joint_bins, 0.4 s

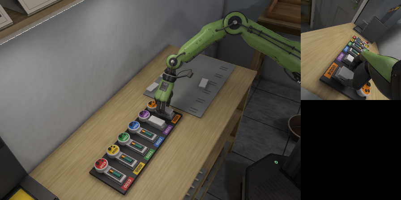R joints -45 125 75 34 102, 544 -476 55, 1 -2 -100, 88 47 0, 28, tips 15 25 124, 22 67 125, 6 67 125, -10 43 56. Torso joints 499. Base. Camera 967 238 918, -32 -64 -70, -87 48 -5

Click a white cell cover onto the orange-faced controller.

126 129 131 122 124 34 128 128 128 128 128 128 128 128 128 128 128 128 128 128 128 128
